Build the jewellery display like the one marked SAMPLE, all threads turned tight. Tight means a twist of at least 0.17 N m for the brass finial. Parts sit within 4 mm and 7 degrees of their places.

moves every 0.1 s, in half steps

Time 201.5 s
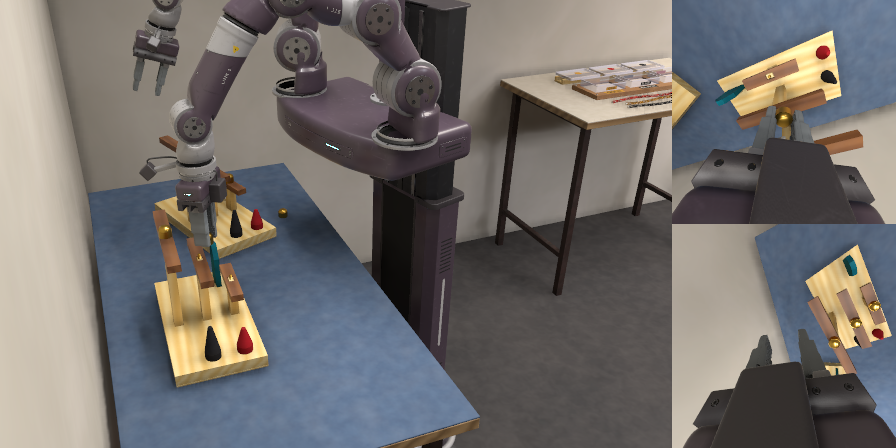C528 R385621646466594500591533526040e456520646 L433656532501600500479500402024e475545548

L497526508500494500500
L502518504
L503510501
hold
L502500499
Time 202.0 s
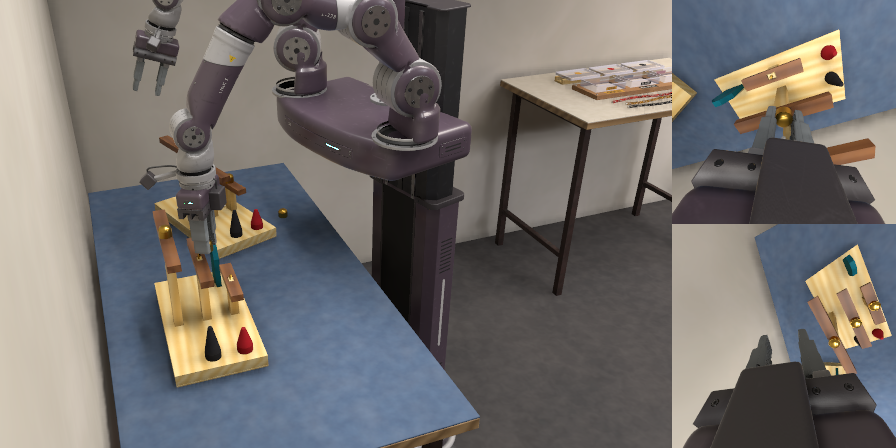C528 R385621646466594500591533526040e456520646 L433660533501600500480500402024e473548548

L502500499
hold
hold
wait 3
L504498500
hold
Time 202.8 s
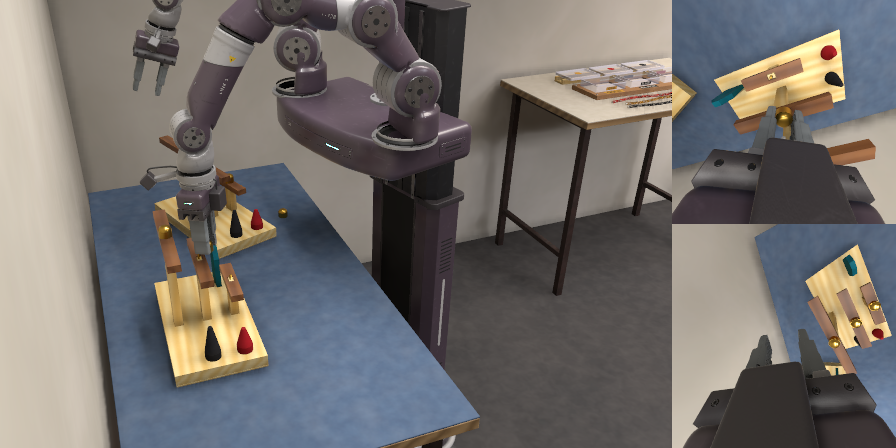C528 R385621646466594500591533526040e456520646 L433660533501600500480500402024e473548548

hold
hold
L498498501501500502500
L495500503
L490502502
L486504504499500503500
